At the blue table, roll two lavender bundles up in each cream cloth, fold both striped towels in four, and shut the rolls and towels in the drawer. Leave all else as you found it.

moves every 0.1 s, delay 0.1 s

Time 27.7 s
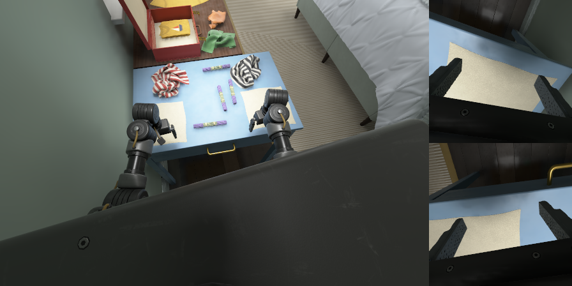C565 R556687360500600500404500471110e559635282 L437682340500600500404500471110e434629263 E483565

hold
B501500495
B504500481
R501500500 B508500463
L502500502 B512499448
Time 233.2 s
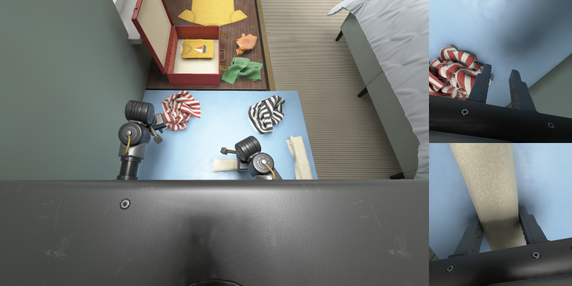C566 R527700313500600500500500600050e561638243 L433673343494598517406500467028e428636259 E500566

R508500501500493500500
R516500502500486500500
R520500502500482500500
R520500502501481500500
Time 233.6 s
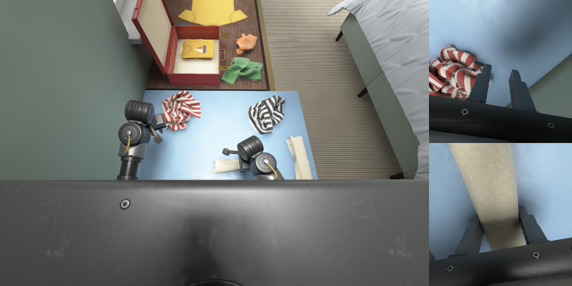C566 R531700313500600500488500599050e562638241 L433673343494598516406500467028e428636259 E500566

R520500502500481500500
R520500502500481499500
R519500502500482499500
R520500502500482500500
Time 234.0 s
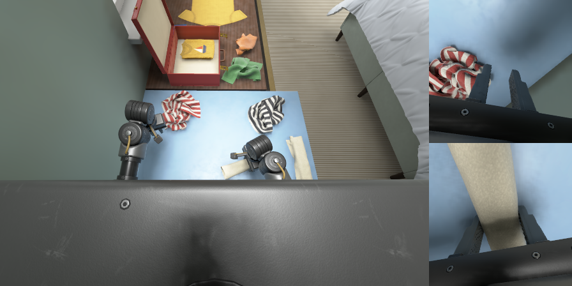C566 R538699314500600500465500594050e562638240 L433673343494598516406500467028e428636259 E500566

R520500502500482500500
R520500502500482500500
R519500503500482500500
R519500503500482500500
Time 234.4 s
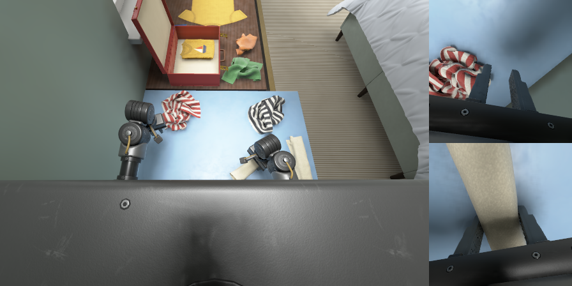C566 R548699315500600500440500580050e561638240 L433673343494598516406500467028e428636259 E500566

R520500503500482499500
R520500502500482499500
R520500502500482500500e499500507
R519500502500481500500
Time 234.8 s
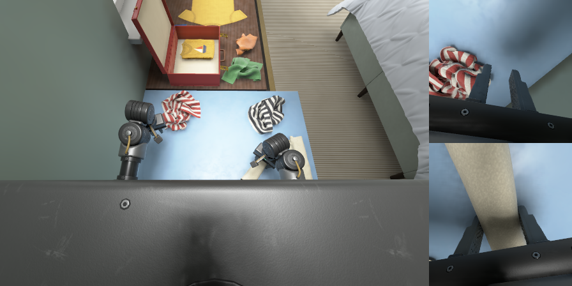C566 R555699316500600500423500564050e562638240 L433673343494598516406500467028e428636259 E500566

R520500502500481500500
R520500502500482500500
R520500502500482500500
R519500502500482500500
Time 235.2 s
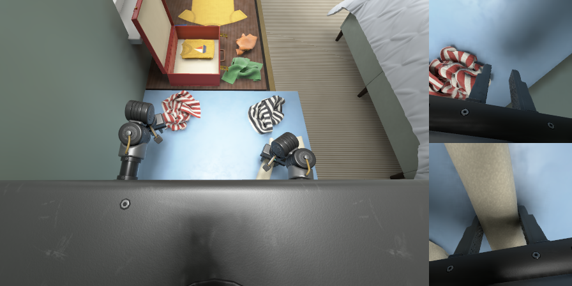C566 R564700316500600501408500539050e561638244 L433673343494598516406500467028e428636259 E500566

R520500502500482500500
R519500502500482499500
R520500503500482499500
R519500502500483500500
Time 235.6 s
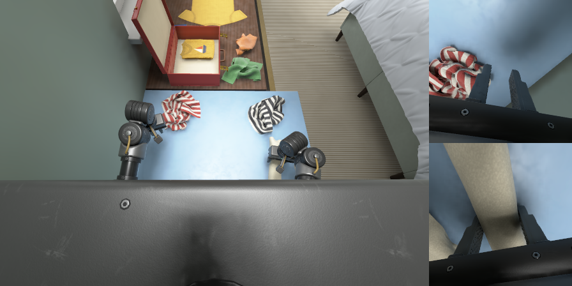C566 R571699317500600501401500517050e562638246 L433673343494598516406500467028e428636259 E500566

R514500501500489500500
R507501501
R503501500
hold
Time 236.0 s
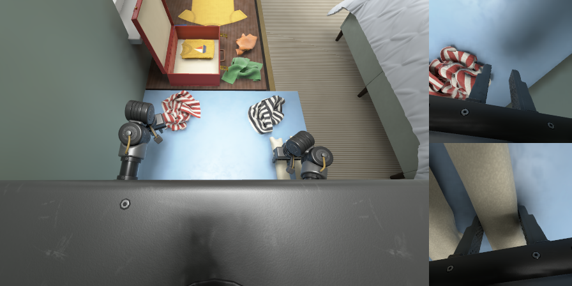C566 R576700318500600501400500500050e564638249 L433673343494598516406500467028e428636259 E500566

hold
R500500500
hold
R500500500500500500519 L508502506501500500500
L522504516502499501500
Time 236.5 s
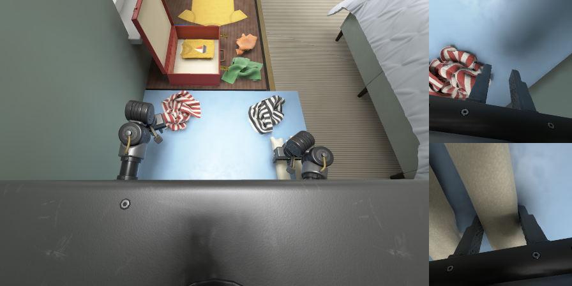C566 R576700318500600501400500501050e564638249 L433673343494598517406500466028e428636259 E500566

R500494501 L533505524504499502500
R500484501 L537505528504499502500
R500481500 L529505522503499501500
R499489499e484499500 L514502511
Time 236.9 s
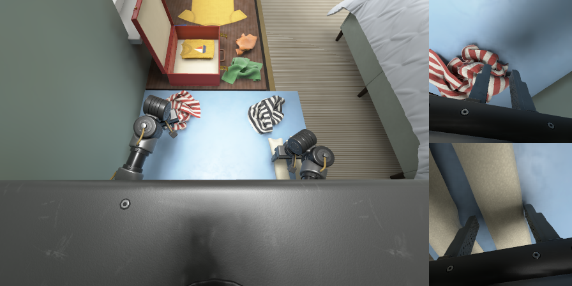C566 R576695318500600501400500501069e556637250 L446675354491597521406499465028e426634269 E500566

Re499501491 L504500502501500499500
Re505501487
Re505501487
Re505501488
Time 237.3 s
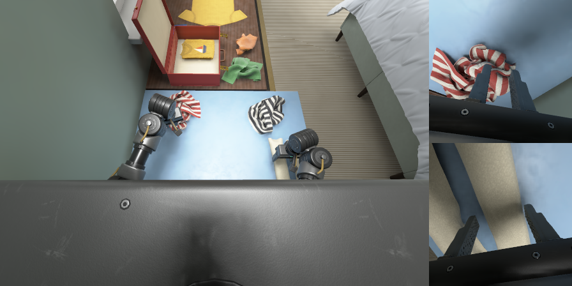C566 R576694318500600501400500501069e557638247 L448675355492597522406500465028e427634270 E500566

Re506501489
Re506500490
Re507500491
R500500499500500500500e507501493
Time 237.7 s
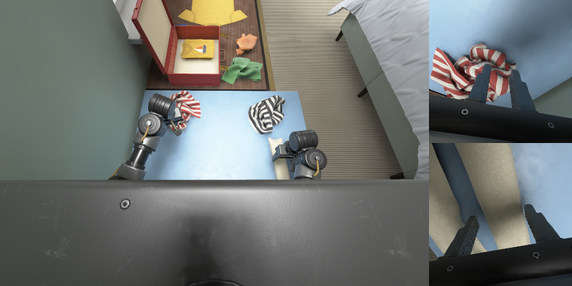C566 R576694318500600501400500501069e558638244 L448676354492597522406500465028e427634270 E500566

Re508501494
R500499500 L501500501
R500491500e506500498 L512502509501500501500
R500481500 L526505519503499501500
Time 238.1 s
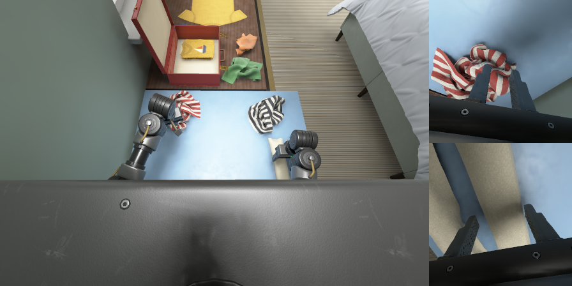C566 R576694318500600500400500501069e561638241 L448675355492597522406500465028e427634270 E500566

R499476500503500500500 L535506526504499501500
R498477500506500500500 L537506528504499501500
R496479499508500500500 L532509526
R495478500509500500500 L525514523
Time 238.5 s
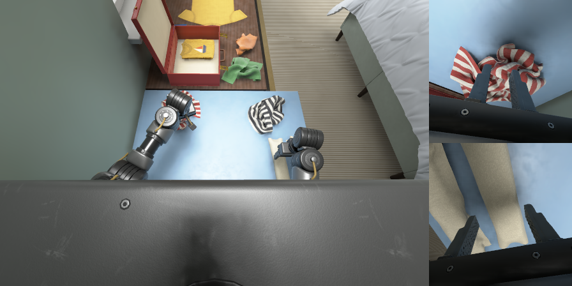C566 R576684318500600506400500500069e560638239 L462678365489596527407500463028e430630280 E500566

R494479500509500500500 L520517522501500500500
R494479500510500500500 L519517522
R495479500510500500500 L520518522
R496479500509500500500 L520518521
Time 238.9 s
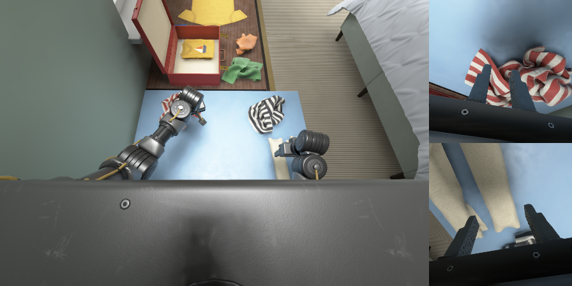C566 R573674318500598521400500500069e555637232 L471686375489596527407500463028e441623293 E500566

R497485500506500500500 L514512514
L506504506
hold
hold
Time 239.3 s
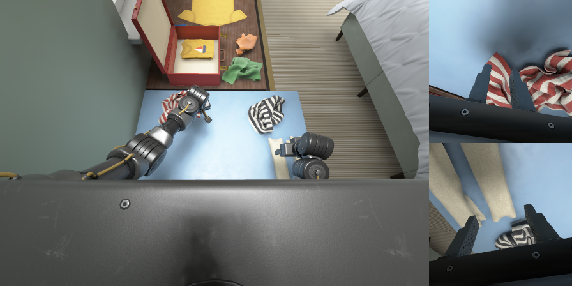C566 R572671318500596526400500500069e552637230 L475689379489596527407500463028e445619297 E500566

hold
L498505505501497501500
L496510511503495501500
L495512514504494502500
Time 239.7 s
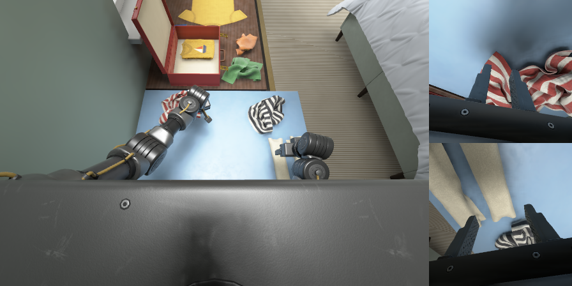C566 R572671318500596526400500500069e553637231 L475690381488595528408500461028e446619298 E500566

L493512513504493502500
L494511513504493502500
L495511511503494501500
L496509507502496501500
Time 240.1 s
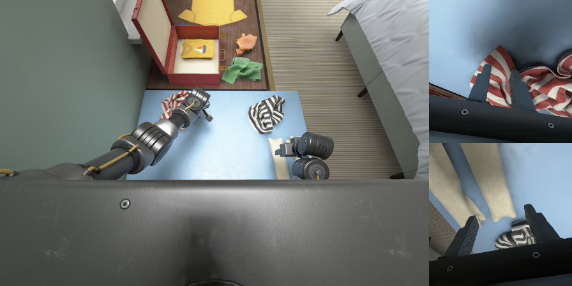C566 R572671318500596526400500500069e553637231 L472696386482593532412500452028e453611305 E500566

L499506503
L500505500
L500505499
L499506500
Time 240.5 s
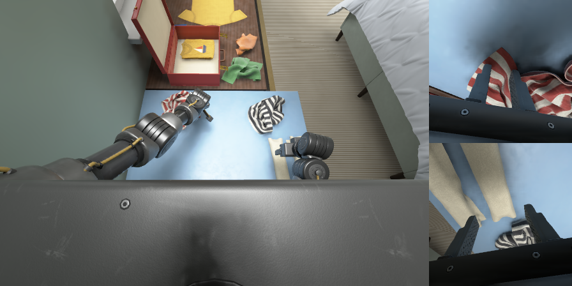C566 R572671318500597526400500500069e553637230 L471698387481593533413500451028e455608307 E500566

L500505500
L501503500
hold
hold
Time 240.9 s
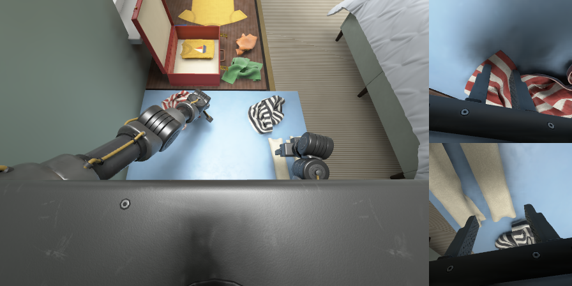C566 R572671318500596526400500500069e552637231 L471699388481593533413500450028e459603311 E500566

hold
L500502499500500500494
hold
hold
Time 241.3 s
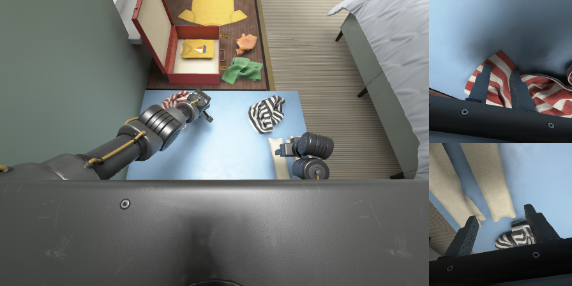C566 R572671318500596526400500500069e553637231 L472699388481592533413500450025e459603311 E500566

L499502499
L499502499499500500496
hold
hold
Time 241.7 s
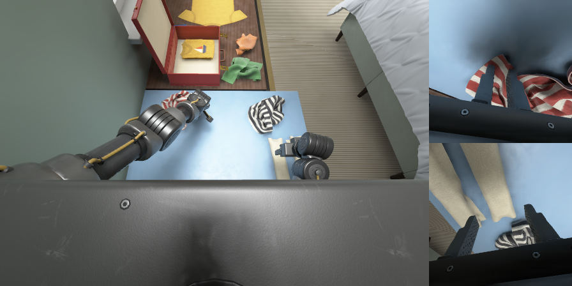C566 R572671318500596526400500500069e553637231 L472699388481593533413500450019e459603311 E500566

hold
L499502499500500500494
hold
hold
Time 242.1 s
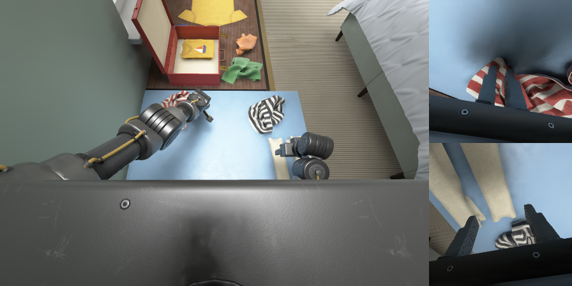C566 R572671318500596526400500500069e553637231 L472699388481592533413500450013e459602311 E500566

hold
L499502499499500500497
L499502499499500500506e496501499
Le496502498
Le497502498
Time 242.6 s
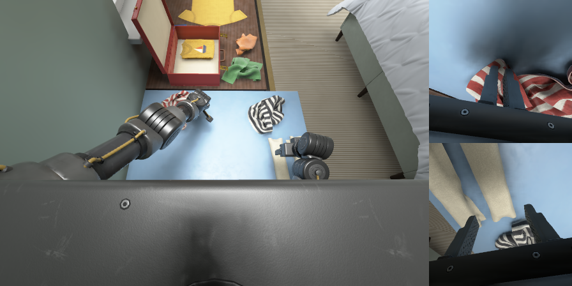C566 R572671318500596526400500500069e553637231 L471699388481593533413500450009e459602312 E500566

Le499500499
Le499500499
Le499500499
Le499501498
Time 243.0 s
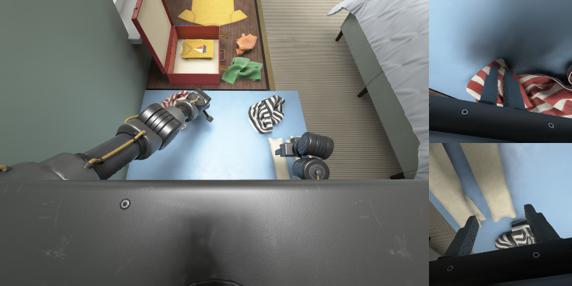C566 R572671318500596526400500500069e553637231 L471699388481593533413500450009e459602312 E500566

L499502499500500500497e499501498
Le499501499
Le500501499
L499502499500500500504e500501499
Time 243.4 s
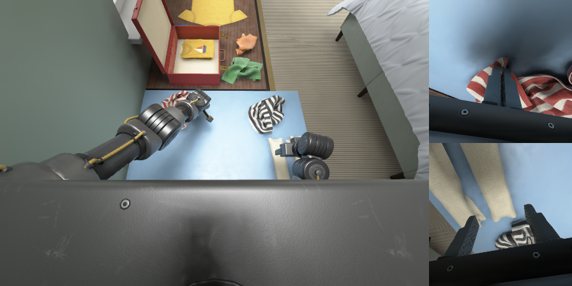C566 R572671318500596526400500500069e553637231 L472699388481593533413500450003e459603311 E500566

Le499501499
hold
hold
hold
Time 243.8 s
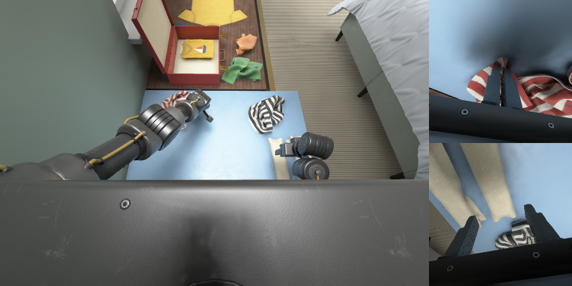C566 R572671318500596526400500500069e553637231 L472699388481592533413500450004e459603311 E500566

L499502498499500500495
hold
hold
L499502499
hold
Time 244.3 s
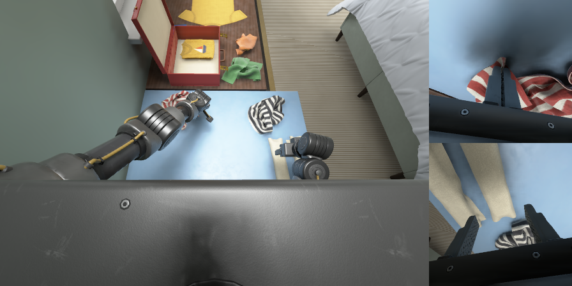C566 R572671318500596526400500500069e553637231 L472699388481593533413500450002e459603311 E500566

hold
hold
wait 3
L500496499500501500500
L499488497e474536474
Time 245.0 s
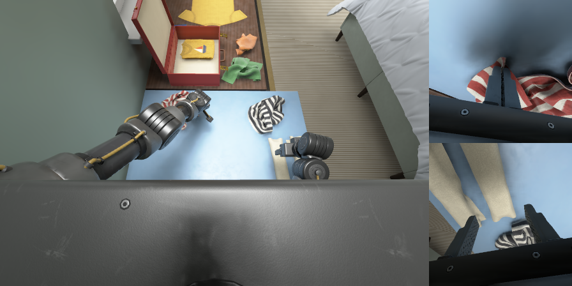C566 R572671318500596526400500500069e553637231 L472699388481593533413500450002e459602312 E500566

L498481494501502500500e473536472
L499474493501502501500
L500469493502503501500
L501466493503505501500
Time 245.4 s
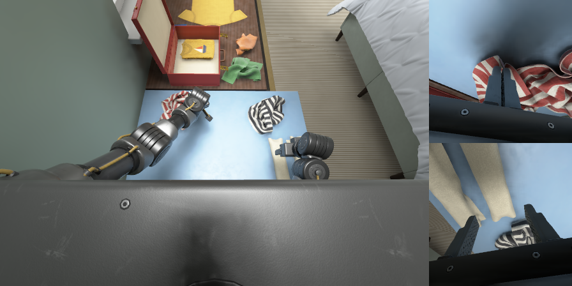C566 R573671318500596526400500500069e553637231 L472693386482592534412500452001e449615302 E500566

L501464493504508501500
L500462493505509502500
L500460492505510502500
L501459492505510502500
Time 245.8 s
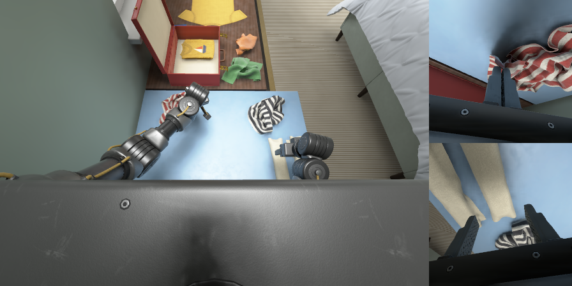C566 R572671318500597526400500500069e553637230 L472676383484589542407501463001e436622295 E500566

L501459492505510502500
L501459493505509502500
L501459492505509501500
L501459493505509501500
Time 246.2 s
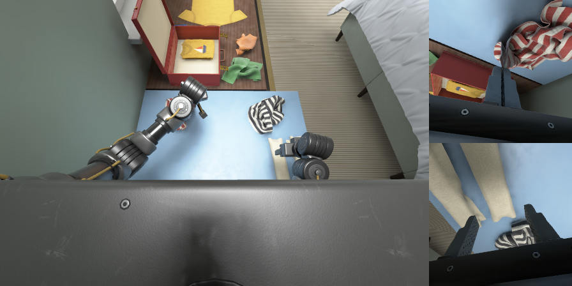C566 R572671318500597526400500500069e553637231 L472661380488586549403501474001e429622294 E500566

L501460493505510502500
L501459493505510502500
L502459492505509501500
L504457492506509500500
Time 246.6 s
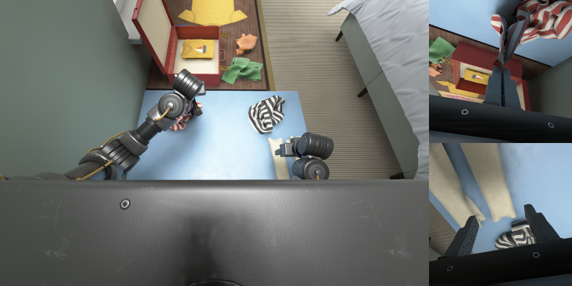C566 R572671318500597526400500500069e553637230 L473642377494582557401500489001e422622294 E500566

L505455493508509500500
L506454493509508499500
L506453492509508499500
L507454491509509499500
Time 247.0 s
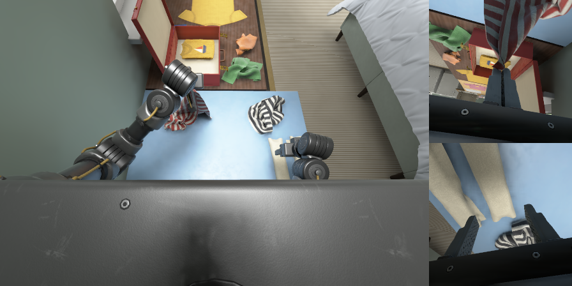C566 R572671318500597526400500500069e553637231 L474626374501576565400501500001e420621295 E500566

L507453492509509499500
L508454492509508499500
L507453492509508499500
L507454491509508499500
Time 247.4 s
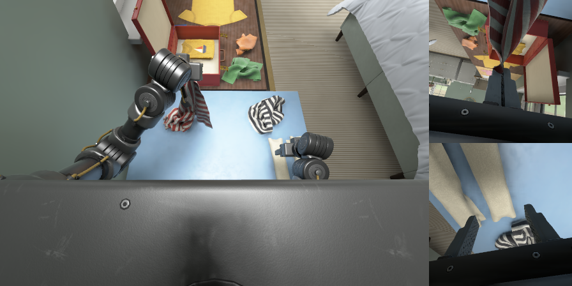C566 R572671318500597526400500500069e553637231 L477607370511567574401502512001e422620297 E500566

L507453491509509498500
L507453491510509498500
L508453491510509499500
L507453491509508499500
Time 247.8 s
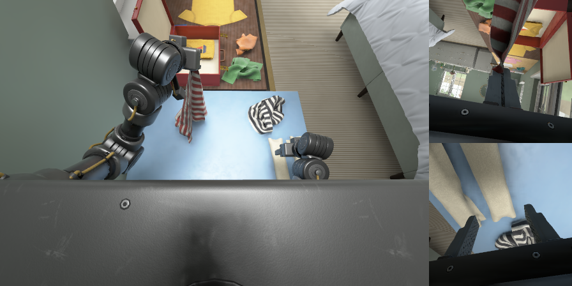C566 R572671318500597526400500500069e553637230 L481585366523555580404502527001e430618300 E500566

L507455491508508499500
L504471494506505499500
hold
hold
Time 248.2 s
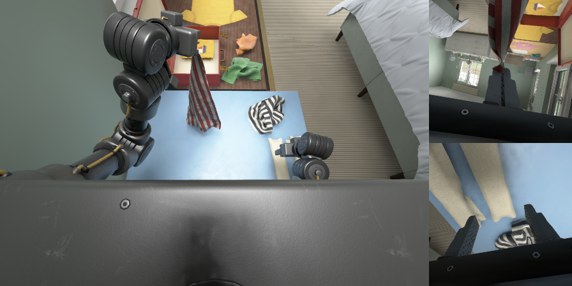C566 R572671318500596526400500500069e552637230 L483571363531547583406500535001e436615303 E500566

hold
hold
L501500500
hold
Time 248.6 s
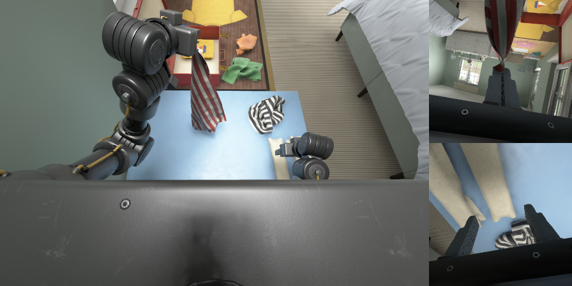C566 R572671318500597526400500500069e553637230 L483571363531547583406500535001e436615303 E500566

hold
hold
hold
hold
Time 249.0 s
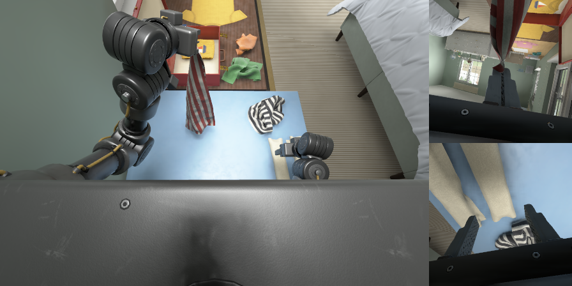C566 R572671318500597526400500500069e553637230 L483571363531547583406500535001e436615303 E500566

hold
hold
hold
hold
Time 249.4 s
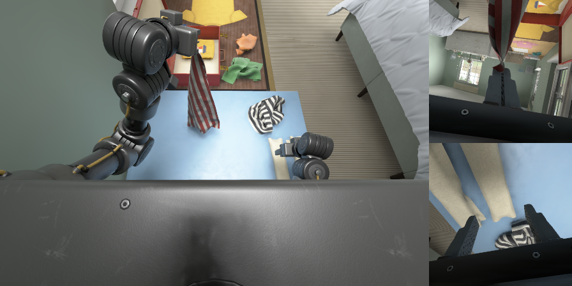C566 R572671318500596526400500500069e553637230 L483571363531547583406500535001e436615303 E500566

hold
hold
hold
hold
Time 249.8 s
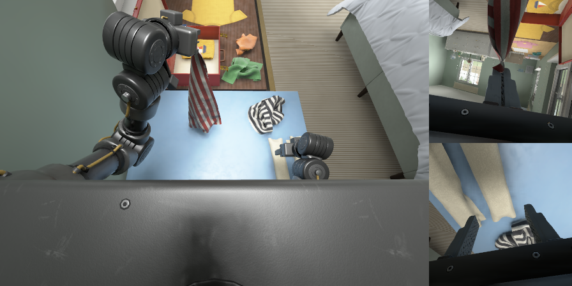C566 R572671318500596526400500500069e553637230 L483571363531547583406500535001e436615303 E500566

hold
hold
hold
hold
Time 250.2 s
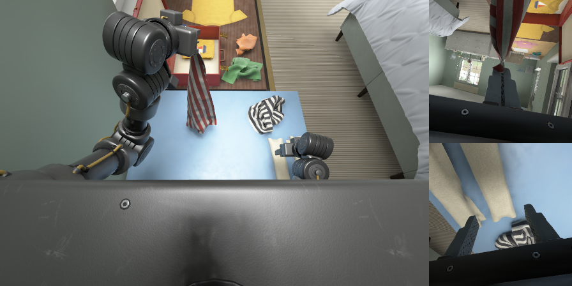C566 R572671318500597526400500500069e553637230 L483571363531547583406500535001e436615303 E500566

hold
hold
hold
hold
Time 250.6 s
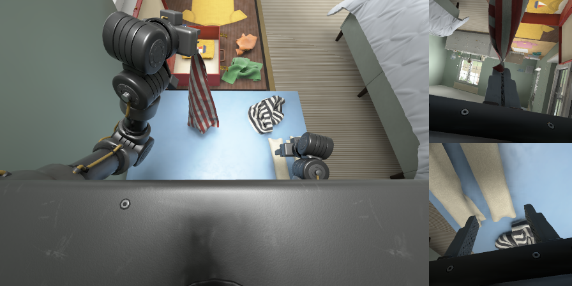C566 R572671318500597526400500500069e553637230 L483571363531547583406500535001e436615303 E500566

hold
hold
hold
hold
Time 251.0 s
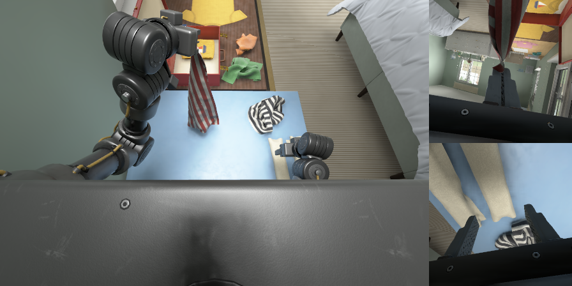C566 R572671318500597526400500500069e553637230 L483571363531547583406500535001e436615303 E500566

hold
hold
hold
hold
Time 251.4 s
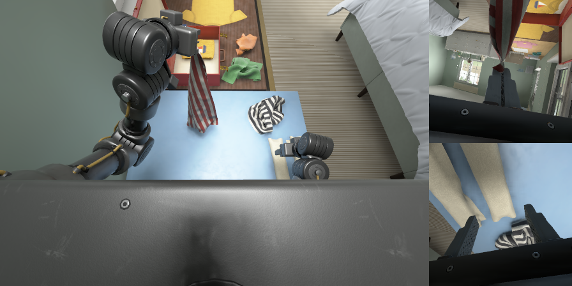C566 R572671318500596526400500500069e553637230 L483571363531547583406500535001e436615303 E500566

hold
hold
hold
hold
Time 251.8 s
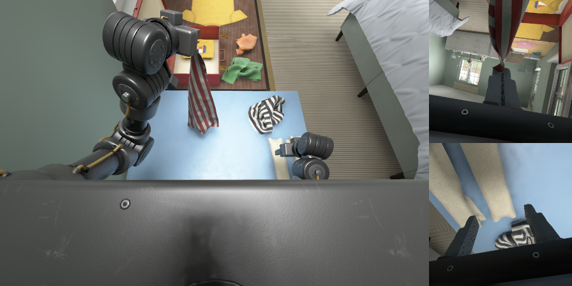C566 R572671318500597526400500500069e553637230 L483571363531547583406500535001e436615303 E500566

hold
hold
hold
hold
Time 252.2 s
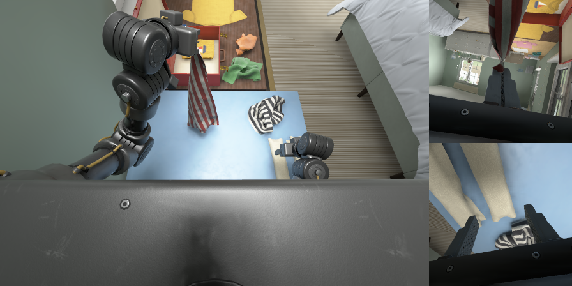C566 R572671318500597526400500500069e553637230 L483571363531547583406500535001e436615303 E500566

hold
hold
hold
hold
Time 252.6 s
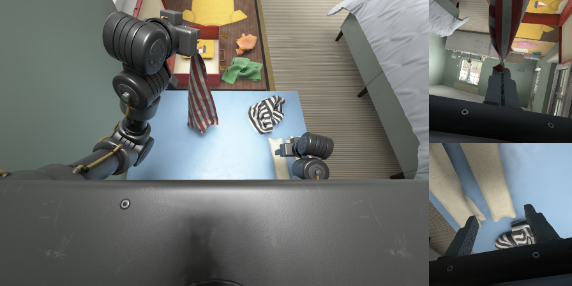C566 R572671318500597526400500500069e553637230 L483571363531547583406500535001e436615303 E500566

hold
hold
hold
R500498516505497497500
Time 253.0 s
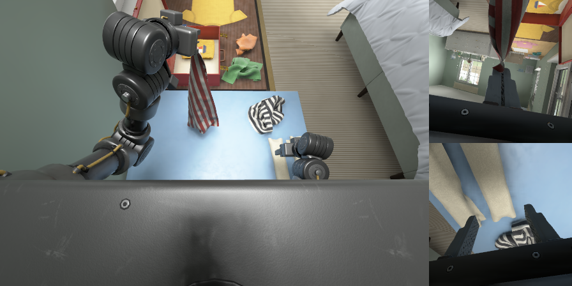C566 R572671318500597526400500500069e553637230 L483571363531547583406500535001e436615303 E500566

R499495531511493494500
R497493540514490493500
R494492538514490494497
R491491537515489495497
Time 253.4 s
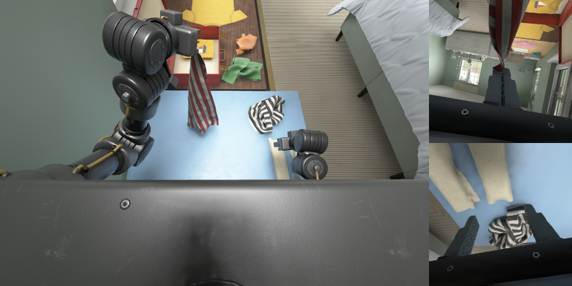C566 R572669330504592540401508491069e558637233 L483571363531547583406500535001e436615303 E500566

R488490534515489496500
R483489533514488498500
R480490530513488499500
R478490528513488500500
